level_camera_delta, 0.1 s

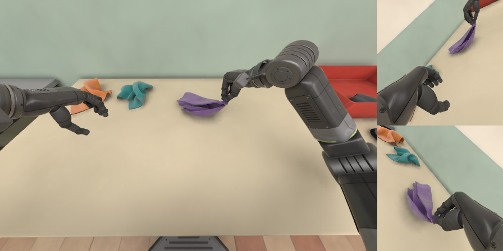R 141 287 390, -8 98 18, -42 -19 89, 0, tips 15 38 125, 21 52 126, 4 50 125, -13 47 122, -28 49 109. L -267 260 242, 8 98 16, -42 17 -89, 51, tips 15 -14 124, 21 -79 125, 4 -79 125, -12 -80 122, -27 -82 109. Base. Head 0 34. Camera 398, 0 75 66, 100 0 0

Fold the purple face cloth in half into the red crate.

R523498477500503501500t504536481i497479490m500491496r500500500l501500500 L500500500500500500500t500500500i500501500r500500500 B500500500 E500500
